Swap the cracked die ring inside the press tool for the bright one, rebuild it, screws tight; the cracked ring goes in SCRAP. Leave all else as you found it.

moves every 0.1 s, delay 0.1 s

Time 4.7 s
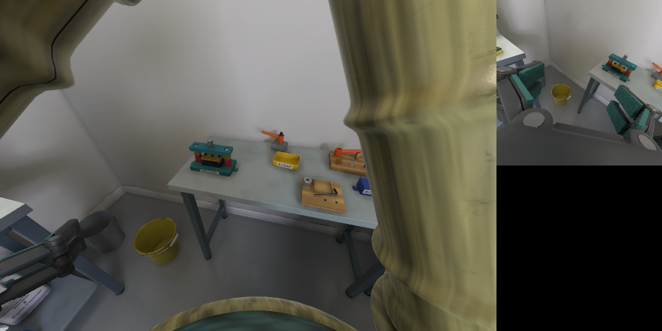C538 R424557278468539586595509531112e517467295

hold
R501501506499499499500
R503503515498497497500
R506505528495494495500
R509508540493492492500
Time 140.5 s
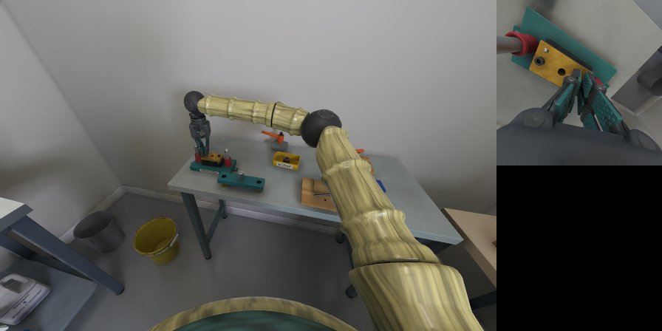C538 R450610418500600500403500523006e558556367

R499499499500551500500
R499499500500551500500
R499499500500551500500e500497499
R499499499500551500500
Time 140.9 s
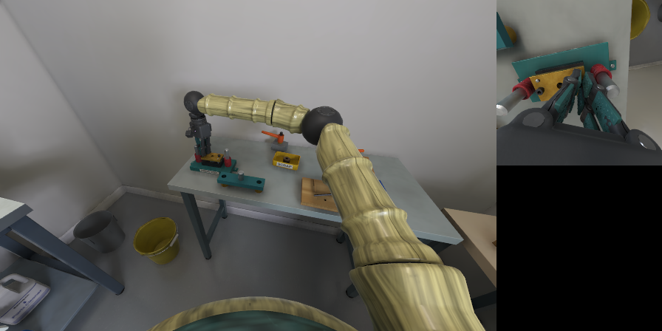C538 R450610419500600500439501579006e558553367

R499499499500550500500
R499499499501550500500
R499499499500551500500
R499499499500551501500
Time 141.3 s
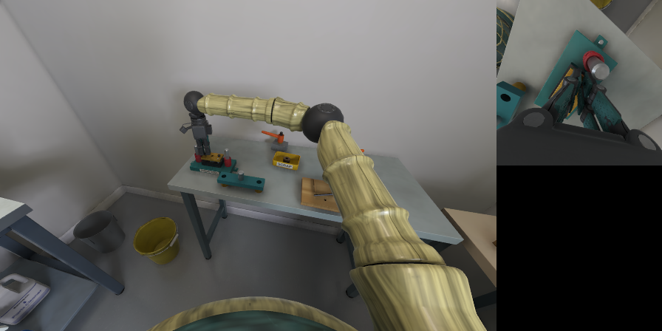C538 R450610419501600500520500598006e557550366

R499499499500551500500
R499499499500551500500
R499499499500551500500e499494499
R499499499500550500500
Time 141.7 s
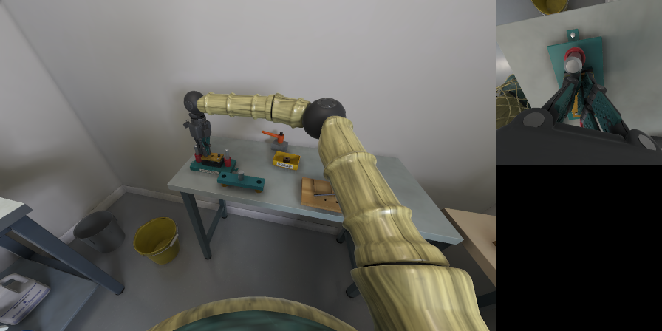C538 R450610419500600500577500564006e557546365

R499499499500550500500
R499499499500551500500
R499499499500551500500
R499499499500551500500
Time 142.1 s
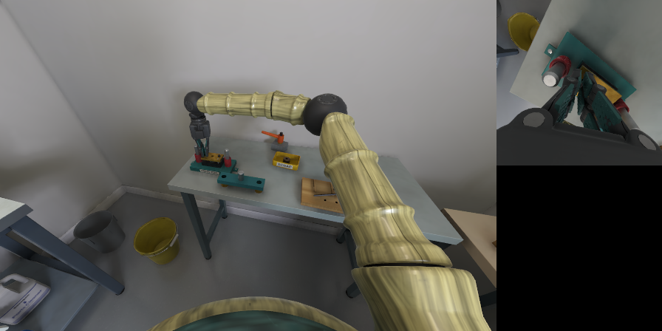C538 R450610419500600500600500493006e556542364

R499499499500551500500
R499499499500551500500
R499499499500552500500e497491497
R499499499500552500500
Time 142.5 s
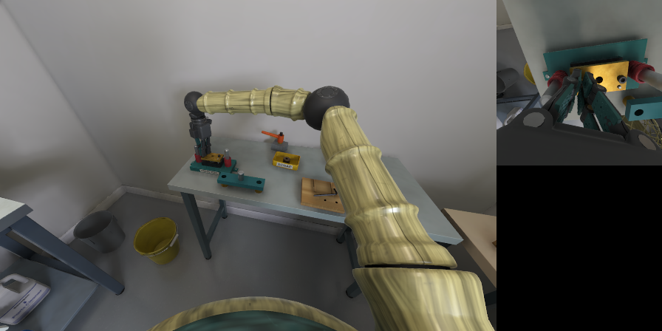C538 R450610419500600500558500419006e555538363

R499499499500549500500
R499499499500531500500
hold
R499499499500501500500
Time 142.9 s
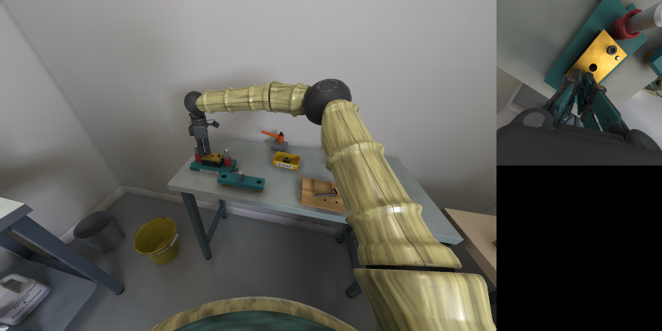C538 R450610419500600500514500401006e554534362

hold
R499499499500499500508
hold
hold
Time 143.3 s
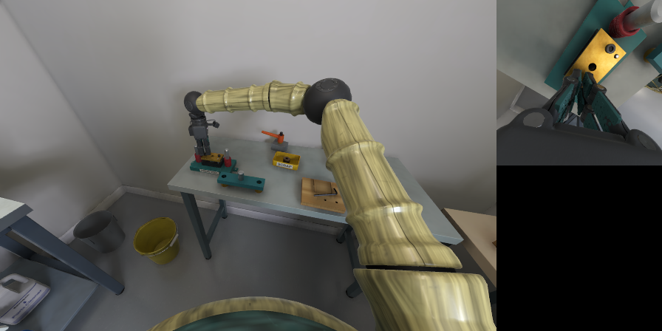C538 R450610418500600500514500401015e554534362

hold
R501500501500496500500
R500499500500478500500
R500498500500458500500
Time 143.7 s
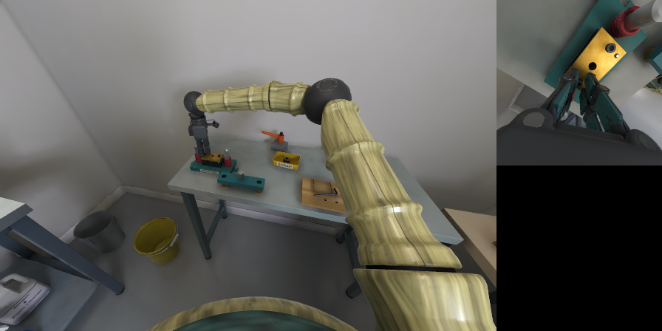C538 R450610418500600500529500404014e554535362

R500499500501449500500
R499499499501447499500
R499500499501447499500
R499500499500447499500
